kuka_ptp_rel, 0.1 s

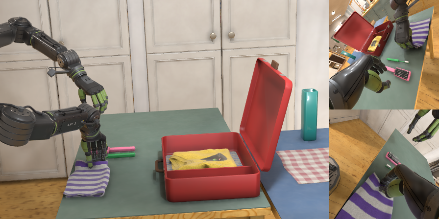R joints 63 17 -85 77 87 -51 -39, 460 50 25, -1 -2 -100, 0 100 -2, 1, tips 15 37 125, 21 52 126, 5 53 126, -13 47 122, -28 49 109. L joints 104 71 -123 115 78 -30 7, 457 256 145, 8 -1 -100, -75 66 -6, 30, tips 15 -24 124, 21 -69 125, 4 -70 125, -12 -70 122, -28 -72 109. Torso joints 418. Base. Camera 678 -1596 672, 2 96 -28, 100 -4 -5

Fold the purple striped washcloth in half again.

R: PTP_REL {A1 0.14, A2 0.47, A3 0.33, A4 0.70, A5 0.11, A6 -0.01, A7 0.05}
R: GRIP(0.0)
R: SET_index({index_x -0.4, index_y -0.5, index_z -1.0})
L: GRIP(30.5)
